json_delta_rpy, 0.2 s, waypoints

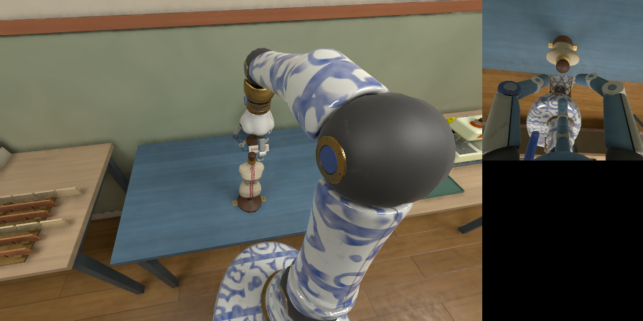R 440 31 356, 1 0 -100, -40 -92 -1, 47, tips 0 -32 147, 28 16 147, -27 16 147. Base. Camera 17 139 803, 65 -10 -76, -15 -99 0

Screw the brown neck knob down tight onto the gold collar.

{"arm": {"position": {"x": -47.0, "y": -3.7, "z": 24.5}, "rotation": {"roll": -0.1, "pitch": 0.7, "yaw": 0.3}, "thumb": {"thumb_x": 0.0, "thumb_y": -0.4, "thumb_z": -0.5}, "index": {"index_x": 0.2, "index_y": -0.1, "index_z": -0.1}, "middle": {"middle_x": 0.0, "middle_y": 0.5, "middle_z": 0.3}}, "base": {"forward": 0.1, "left": -0.5, "turn_left": 0.0}}
